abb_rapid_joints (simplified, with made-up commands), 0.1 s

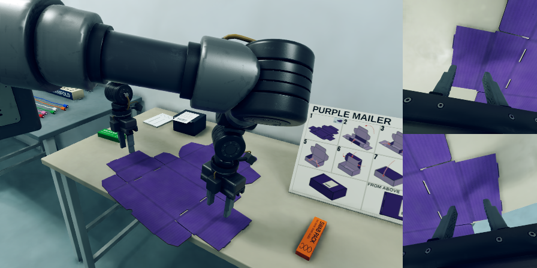R joints 80 46 -114 100 -58 -9 -41, 465 -332 64, 0 7 -100, 5 -100 -7, 50. L joints 83 17 -119 104 -56 -13 -4, 440 122 62, 0 -7 -100, 5 -100 7, 50. Torso joints 838. Base. Camera 39 -705 567, 61 65 -45, 73 -68 2
T_ROB_R: MoveAbsJ [80.4,46.5,-113.7,100.4,-57.8,-9.3,-41.1], v10, fine, tool0;
T_ROB_R: g_MoveTo 49.8;
T_ROB_L: MoveAbsJ [82.9,17.3,-119.2,103.6,-56.4,-13.3,-3.9], v10, fine, tool0;
T_ROB_L: g_MoveTo 50.0;
Set_torso [838.2];
Set_base [0.0,0.0,0.0];

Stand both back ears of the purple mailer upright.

T_ROB_R: MoveAbsJ [81.3,45.9,-113.0,102.1,-59.0,-9.2,-38.9], v100, fine, tool0;
T_ROB_L: MoveAbsJ [83.7,16.3,-118.2,104.0,-57.3,-12.6,-2.2], v100, fine, tool0;
Set_base [-0.1,0.0,0.0];
